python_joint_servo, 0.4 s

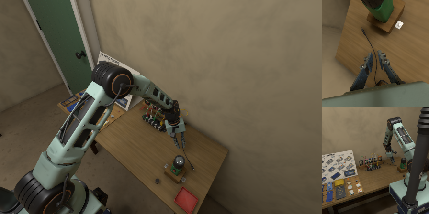R joints -4 48 -15 95 -20 36 -33, 563 -169 77, 3 -38 -92, -69 66 -30, 20. Torso joints 418. Base. Camera 111 -299 867, 57 37 -73, 60 -79 7
arm.servo_j([-0.068, 0.845, -0.253, 1.655, -0.351, 0.620, -0.575])
arm.gripper.move(0.020)
torso.move(0.418)
base.move(0.000, 0.000, 0.000)

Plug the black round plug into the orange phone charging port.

arm.servo_j([-0.008, 1.072, -0.261, 1.339, -0.467, 1.013, -0.850])
arm.gripper.move(0.023)
